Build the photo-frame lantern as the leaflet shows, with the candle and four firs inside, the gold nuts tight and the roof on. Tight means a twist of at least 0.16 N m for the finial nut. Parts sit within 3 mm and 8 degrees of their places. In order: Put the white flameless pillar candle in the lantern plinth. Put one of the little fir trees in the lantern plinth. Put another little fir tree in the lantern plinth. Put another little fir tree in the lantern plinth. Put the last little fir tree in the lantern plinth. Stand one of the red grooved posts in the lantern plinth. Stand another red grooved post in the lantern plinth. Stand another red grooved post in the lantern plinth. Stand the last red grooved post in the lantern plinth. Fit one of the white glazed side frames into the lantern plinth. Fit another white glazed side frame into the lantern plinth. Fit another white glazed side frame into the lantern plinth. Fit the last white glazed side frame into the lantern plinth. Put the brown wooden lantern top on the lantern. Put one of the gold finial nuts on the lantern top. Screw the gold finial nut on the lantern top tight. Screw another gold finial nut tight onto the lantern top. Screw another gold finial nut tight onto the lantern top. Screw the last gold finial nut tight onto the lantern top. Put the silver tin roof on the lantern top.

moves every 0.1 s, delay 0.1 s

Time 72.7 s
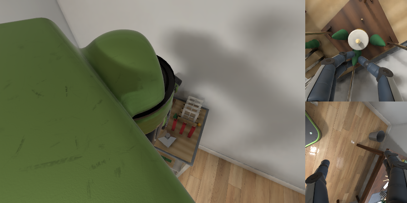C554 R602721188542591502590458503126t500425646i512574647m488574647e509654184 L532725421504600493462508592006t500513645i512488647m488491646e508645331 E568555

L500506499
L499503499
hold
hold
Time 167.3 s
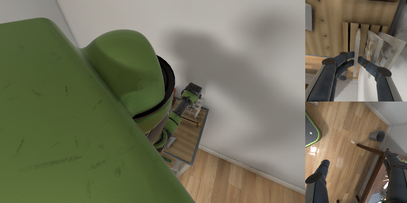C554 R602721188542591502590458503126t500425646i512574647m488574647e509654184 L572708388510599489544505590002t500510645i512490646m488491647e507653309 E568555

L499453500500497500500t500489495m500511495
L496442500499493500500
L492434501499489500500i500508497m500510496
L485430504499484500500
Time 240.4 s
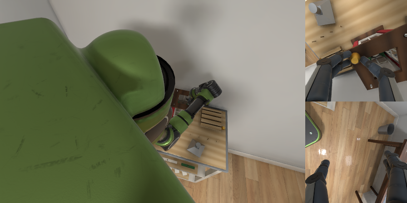C554 R602721188542591502590458503126t500425646i512574647m488574647e509654185 L568696380504600498425504566020t500518646i512481647m488480646e516651310 E568555

L498499498500492501500t500495497i500503498m500503499
L498498500500527501500t500492496i500505498m500506499
L499497501500553501500t500491496
L500497502500569500500i500506498m500505499
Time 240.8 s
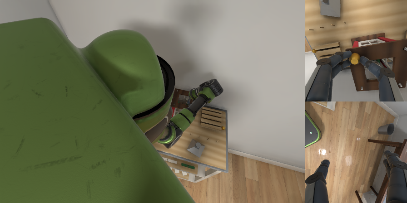C554 R602721188542591502590458503126t500425646i512574647m488574647e509654184 L568696380503600498419504559018t500516645i512481646m488482646e518649312 E568555

L501497502500575500500i500507498
L501497502501577500500
L502498501501577499500t500493498
L501498499502578499500
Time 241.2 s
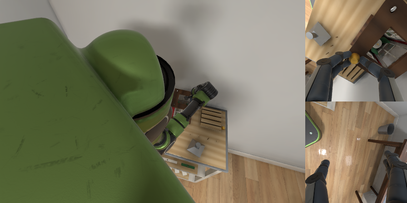C554 R602721188542591502590458503126t500425646i512574647m488574647e509654185 L568696380500600495486505599017t500515644i512481647m488482646e511653307 E568555

L501498499502553498500t500497499i500504499m500503499
L500498500502508499500t500500499i500501500m500501500
L499498501501465499500t500501500i500499500m500499500
L498498500500438500500t500503500i500497500m500498500
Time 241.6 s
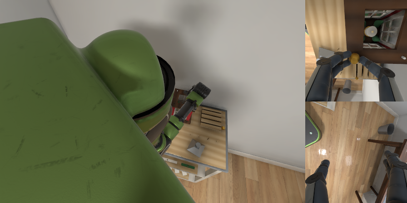C554 R602721188542591502590458503126t500425646i512574647m488574647e509654185 L569696380498600496532504595018t500516645i512480647m488481646e506654303 E568555

L497499500501427500500t500501500i500499500m500500499
L497499499501423500500t500501500i500498500m500499500
L497499498501422500500t500502501i500501500m500504501
L498500497501422501500
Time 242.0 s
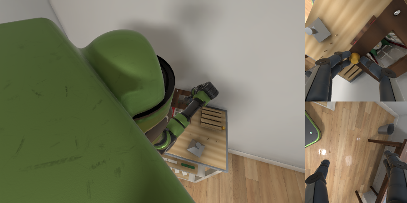C554 R602721188542591502590458503126t500425646i512574647m488574647e509654185 L568696380502600496458504591022t500518645i512478647m488480646e512653307 E568555

L498500497500435501500i500501500m500505500
L498500498500458502500t500499499i500502499m500502499
L498499499500492501500t500494498i500504499m500503498
L498498500500527501500t500491497i500507498m500505498
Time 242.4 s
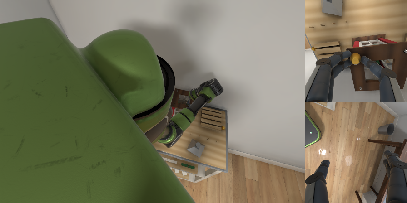C554 R602721188542591502590458503126t500425646i512574647m488574647e509654184 L568696380503600499412504546021t500519645i512480646m488483647e519649313 E568555

L498497501500554500500t500495499i500504499m500503499
L499497501500569500500t500496499i500504499m500504499
L500497502500575500500t500496499i500505499m500505499
L501497502501577500500t500494498i500506498m500506498
